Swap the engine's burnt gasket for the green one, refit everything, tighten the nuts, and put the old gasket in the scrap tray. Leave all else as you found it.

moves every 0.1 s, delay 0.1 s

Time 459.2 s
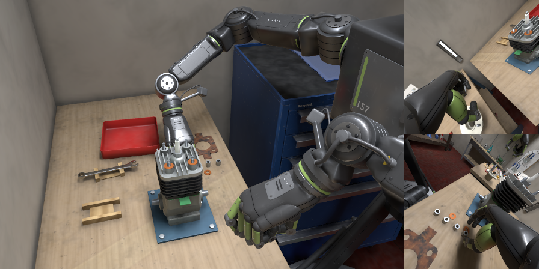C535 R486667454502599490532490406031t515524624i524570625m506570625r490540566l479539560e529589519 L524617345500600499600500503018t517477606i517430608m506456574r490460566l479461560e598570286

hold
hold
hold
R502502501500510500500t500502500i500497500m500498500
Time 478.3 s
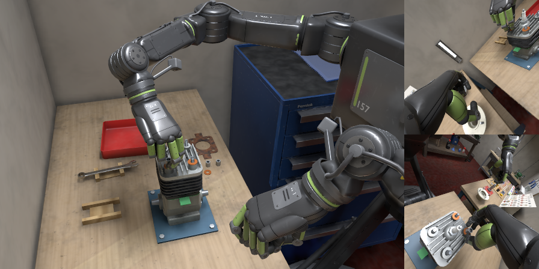C535 R480624404500600499560499420016t515531624i524562625m507563625r490540566l479539560e506575483 L526618342500600499600500499018t517477606i517430608m506456574r490460566l479461560e602570285

R500499500497458496500
R501499500499471497500e498500461
R501499501501486499500
R501499502501496501500
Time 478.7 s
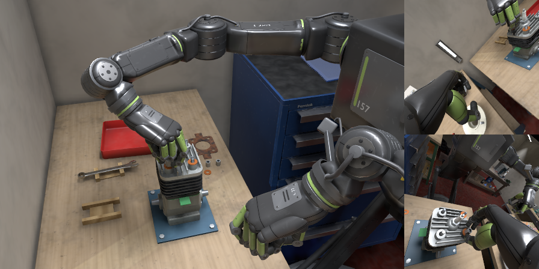C535 R481624403508600496596491474016t515531624i524562625m507563625r490540566l479539560e503577462 L526618342500600500600500499018t517477606i517430608m506456574r490460566l479461560e602570285

hold
hold
hold
R501499500500501500500t500502500i499498500m500498500
Rt500504500i499495500m500496500
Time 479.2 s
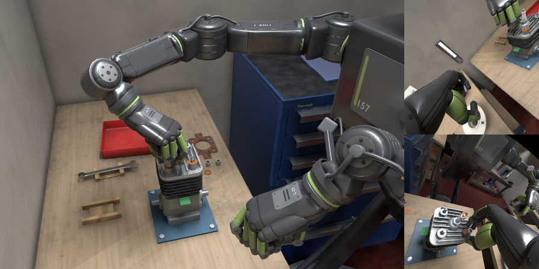C535 R481624403507600496596492475016t515531624i524562625m507563625r490540566l479539560e503577461 L526618342500600500600500499018t517477606i517430608m506456574r490460566l479461560e602569285

R501499501500501500500t500504500
R501499501500504501500t500504500i500495500m500496500
R501499501501513502500t500499500i500498500m500496500
R502499502502524503500i500500499m500496501
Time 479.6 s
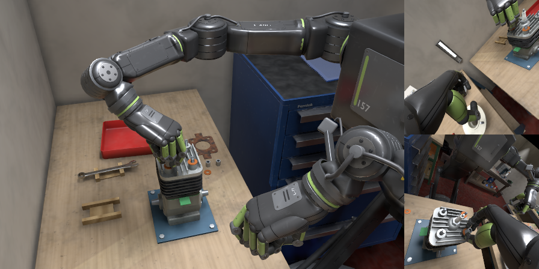C535 R481624403507600496596492472009t515534624i524558626m507559625r490540566l479539560e503577462 L526618342500600500600500499018t517477606i517430608m506456574r490460566l479461560e602569285

R502499501502538504500i500500499m500495500e506495544
R501499501503550505500t500501500i500498500m499500500
R502499501504554504500t501507498i499496499m499498498r500500499l500500499e513489549
R502499501504553503500t501513497i499493499m499495497r500500497l500500497
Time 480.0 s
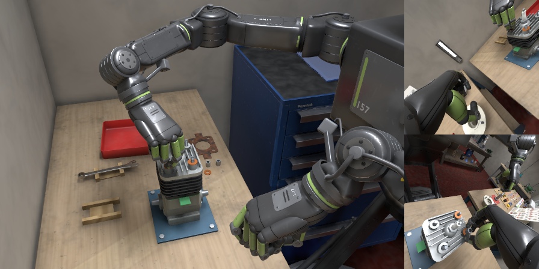C535 R480624403500600499567499426009t515532624i524558625m507556626r490540566l479539560e505575480 L526618342500600500600500499018t517477606i517430608m506456574r490460566l479461560e602570285

R501499500502549502500t501515495i499493497m500492496e513482530
R500499500501545501500r500500497l501500497
R500499500500542500500t502513496i498493498r500500497l501501497e509477512
R501498500500539500500m499492497
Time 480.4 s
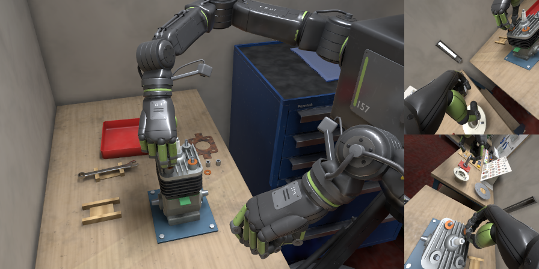C535 R480624404499600504499504400004t514536624i524555625m506556625r491540563l479539557e511568494 L526618342500600500600500499018t517477606i517430608m506456574r490460566l479461560e602570285

R501498500499537500500i498493498r500500497l500500498
R501499500499536500500r500500497l500500498
R501499501499537501500e499499497
R500499501498538502500e495510494
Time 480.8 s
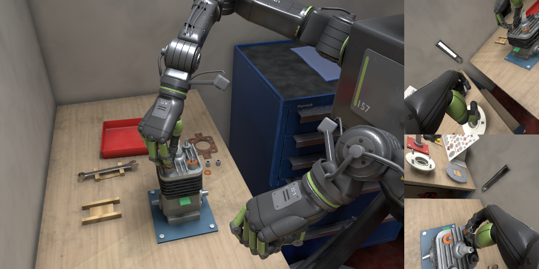C535 R481624403502600502446503416004t514536624i524555625m505555625r491540559l479539554e513559495 L526618342500600500600500499018t517477606i517430608m506456574r490460566l479461560e602570285

R500499501498541503500m500494497r499501498l500501498
R501499501498545504500
R501499500498548505500
R501499500499551507500e486495451
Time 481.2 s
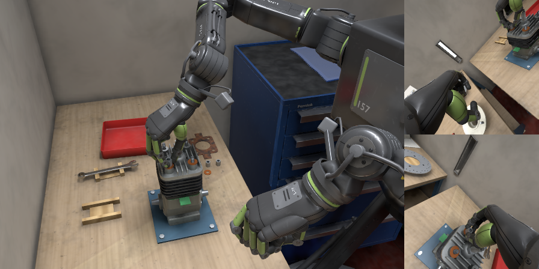C535 R481624404499600499407499463003t515536624i524555625m505554625r490541557l479540552e510561490 L526618342500600500600500499018t517477606i517430608m506456574r490460566l479461560e602570285

R501499500500554508500r500502499l500501499
R501499499502556507500e491499435
R501500499504556506500e501485428
R500500500505556505500e511475426
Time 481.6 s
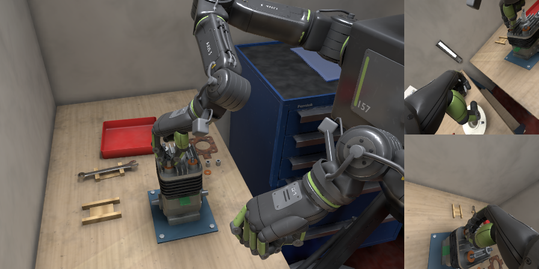C535 R481625403490599503409490540003t514536624i524555625m505554625r490542556l478541551e506560466 L526618342500600500600500499018t517477606i517430608m506456574r490460566l479461560e602570285

R499499500505554504500e511491439
R499498500504544503500
R499499501502532501500
R500499502501517500500
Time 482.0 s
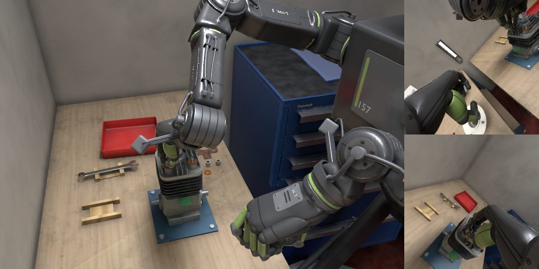C535 R481625403492598518463481591003t514537624i524555625m505555626r490542556l478542551e509556441 L526618341500600500600500499018t517477606i517430608m506456574r490460566l479461560e602570285

R501499502500506500500
hold
hold
R501499502500499500500t502509497i499495498m500495497
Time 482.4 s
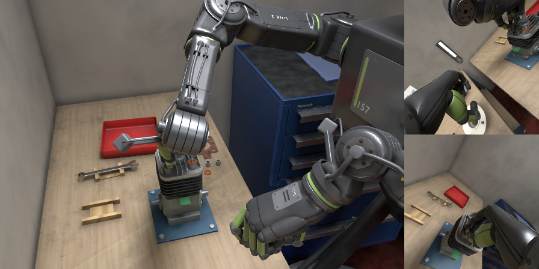C535 R481625403494598519478480596003t514537624i524555625m505555626r490542556l478542551e509559438 L526618342500600500600500499018t517477606i517430608m506456574r490460566l479461560e602570285

R501499502500498500500t501503499i500498499m500498499
Rt500499500i500501500m500501500
R500499502499497499500t500497500i500503500m500503500
R501499502499487499500t500495500i500505500m500505500e501491506
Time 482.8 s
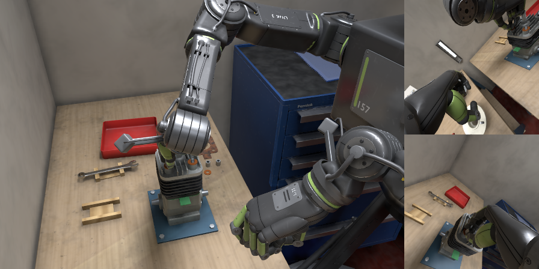C535 R481625403494598519476480595005t514536624i525556625m505555626r490542556l478542551e509558438 L526618342500600500600500499018t517477606i517430608m506456574r490460566l479461560e602570285

R501499502498476500500t501494500i500507500m500508500r500500503l500499503
R501498503497463499500i499505500m501507500r500499504
R501498503496452497500t501499501m501503500r500498507l501498506
R501499503496447495500r500500504l500499503e500483551
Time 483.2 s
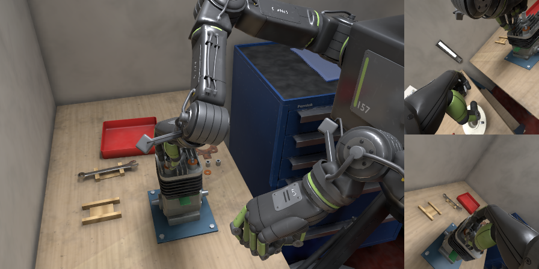C535 R481625403490598515452482586016t514531624i524562625m505562625r490542557l478541552e509553446 L526618342500600500600500499018t517477606i517430608m506456574r490460566l479461560e602570285

R501499503496447493500r500500504
R501499503497447492500t500501500i500499500m500499500r500500502l500500502e505497561
R500500502499447493500r500500502l500500503
R500499501500450494500r500500502l501500502
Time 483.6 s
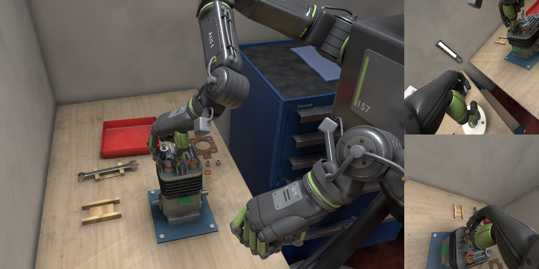C535 R481624403493600500401493516017t515530625i523563625m506563625r490541563l478540556e510548471 L526618342500600500600500499018t517477606i517430608m506456574r490460566l479461560e602570285

R499499501501453494500l501500502e510507543
R499499501501457495500r500499501e510501528
R500499500501463497500r500499501
R500498500502466498500
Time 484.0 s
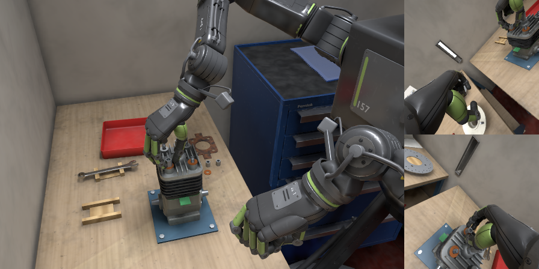C535 R481624404501600500416501446016t515531625i523562625m506563625r490541565l479539559e514550489 L526618342500600500600500499018t517477606i517430608m506456574r490460566l479461560e602570285

R500499500502467498500
R500499499501466499500e495527510
R500499500500465500500e493538510
R500500502500464500500e492542504
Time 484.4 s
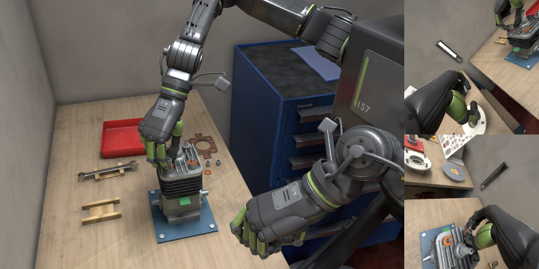C535 R481624403502600503453504412016t515531625i523562625m506563625r490540566l479539559e513556494 L526618342500600500600500499018t517477606i517430608m506456574r490460566l479461560e602570285

R501499501500460500500e491542496
R501499501500457500500e490536487
R501499500498453500500
R501499500496450499500
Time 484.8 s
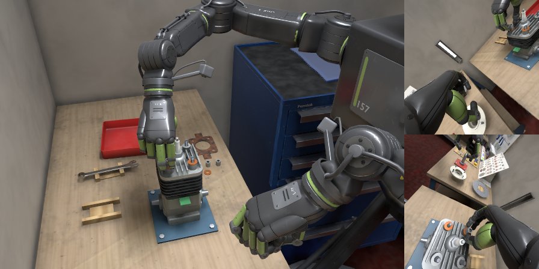C535 R480624404500600504502504400016t515531625i523562625m506563625r490540566l479539559e510574493 L526618342500600499600500499018t517477606i517430608m506456574r490460566l479461560e602570285

R501499500496448498500
R501499501496447497500e487505450
R501499500496455496500
R500498500498467497500e494497460
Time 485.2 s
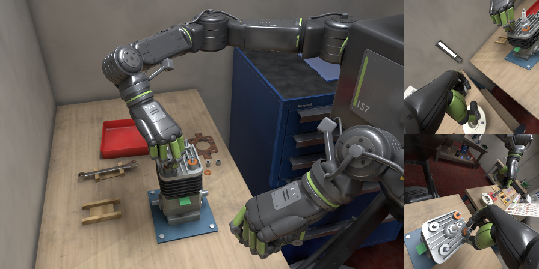C535 R480624403502600497577497436016t515531625i523562625m506563625r490540566l479539559e505579476 L526618342500600499600500499018t517477606i517430608m506456574r490460566l479461560e602570285

R501498501499481499500
R501498501500493500500
hold
hold
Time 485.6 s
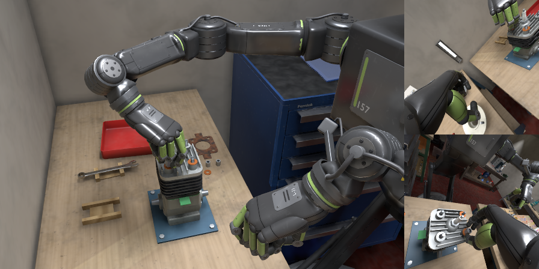C535 R481624403506600495593493464016t515531625i523562625m506563625r490540566l479539559e503579465 L526618342500600500600500499018t517477606i517430608m506456574r490460566l479461560e602570285

Rt500504500i500496500m500496500
R501499501500502501500t500506500i500495500m500495500
Ri500495500m500495500
R501499501501503500500i500495500m500494500
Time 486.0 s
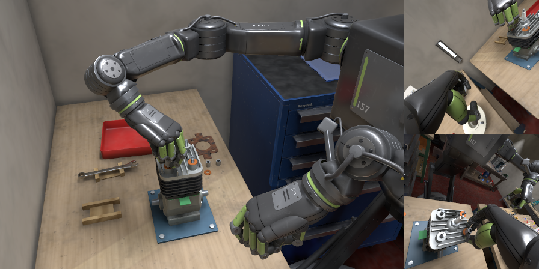C535 R481624403506600496593493463011t515534625i523559626m506560626r490540566l479539559e503579466 L526618342500600500600500499018t517477606i517430608m506456574r490460566l479461560e602570285

R501499501501512501500t500500499i500499500m500495500
R502500501501523503500m500494499
R502500501503537504500t501505499i499496499m500499499e506497539
R501499501504547504500t502511497i499493498m500497498r500500498l500500499
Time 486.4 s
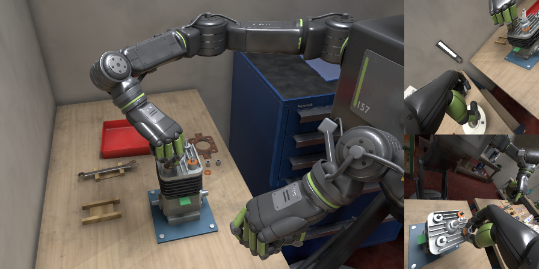C535 R481624403503600497584496446008t514534625i524558626m506555626r490540566l479539559e504579472 L526618342500600500600500499018t517477606i517430608m506456574r490460566l479461560e602570285

R501499501504552503500t502517495i499492497m500495497r500500497l500500497e513490544
R502499501503552502500t503517495i498491497m499493496
R502499500502548501500i498491497r500500497e512482527
R501499500501544501500t504515495m499492496r500500497l501501498
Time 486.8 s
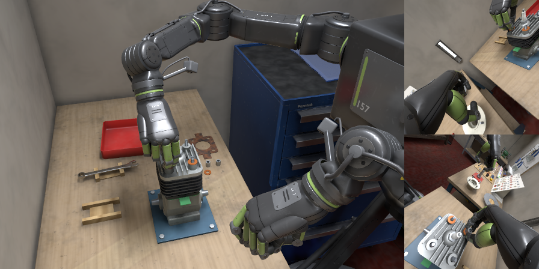C535 R480624403499600503525503403005t513536624i524557626m506555626r490540564l479539557e509575490 L526618342500600500600500499018t517477606i517430608m506456574r490460566l479461560e602570284

R501499500500542501500m500493497l501501498e508480512
R501499500499540500500m500494497r500500497l501501498
R502499500499539500500l500500498
R502499500499539501500r500500497l500500498e500495498
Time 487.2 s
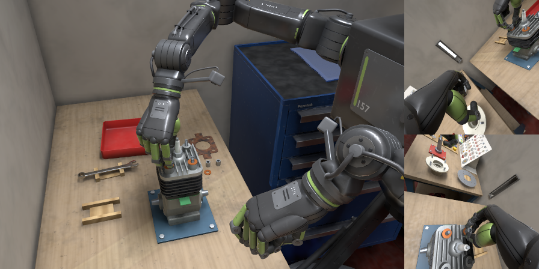C535 R480624404502600503463503407004t514536624i524557626m506554625r490540561l479540555e512566497 L526618342500600500600500499018t517477606i517430608m506456574r490460566l479461560e602570285

R502499500499540502500
R502499500498541503500t504515495i498490496m500495498r500501498l500501498
R502499500498544505500
R502499499499547506500
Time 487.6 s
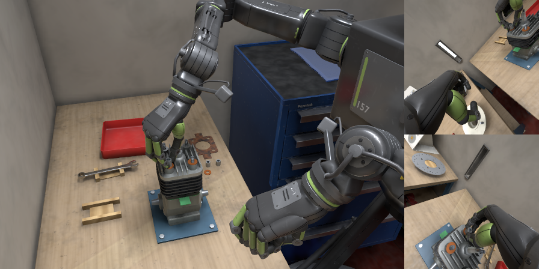C535 R481624404501600499417501444004t514537624i524557626m506554625r491540558l479541552e512564494 L526618342500600500600500499018t517477606i517430608m506456574r490460566l479461560e602570285

R502499498500550506500r499501499l500501499
R501499498500552507500e486496444
R501499498502552508500e490494437
R501499497504552507500t506515495r500502499e497486433
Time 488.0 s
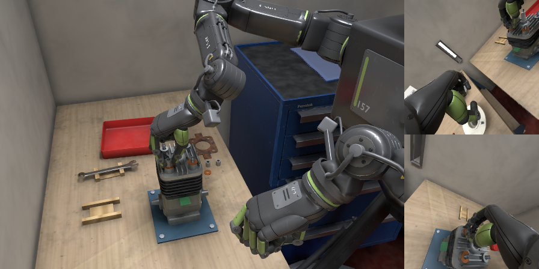C535 R481625404495600499400495505004t513536624i525556626m506554625r490541557l478542551e506563476 L526618342500600499600500499018t517477606i517430608m506456574r490460566l479461560e602570285

R500500498505553506500e506477430
R499499498505551505500e512478434
R499498499504542503500e510492451
R498498499503531502500
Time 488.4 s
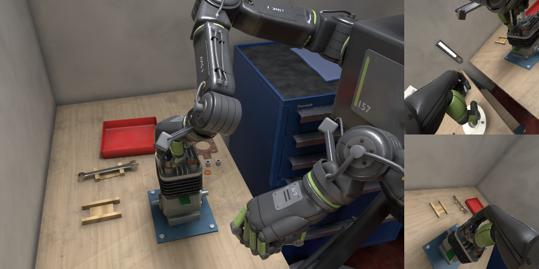C535 R482625403490599512441484579003t513537624i525556626m506554625r490543556l478542551e508555448 L526618342500600500600500499018t517477606i517430608m506456574r490460566l479461560e602570285

R498498500502517501500
R499498501
Rt507515495i497490496
hold
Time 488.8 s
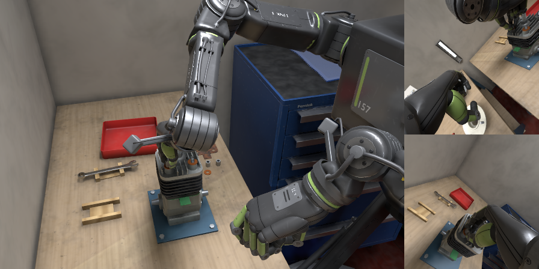C535 R482625403493598517467481592004t513537624i525557626m506555625r490543556l478542551e509557440 L526618342500600500600500499018t517477606i517430608m506456574r490460566l479461560e602570285

Rt506511497i498492497m500495498
R499498501500499501500t502504499i500497499m500498499
Rt500499500i500501500m500501500
R499498501500498500500t500497500i500503500m500503500
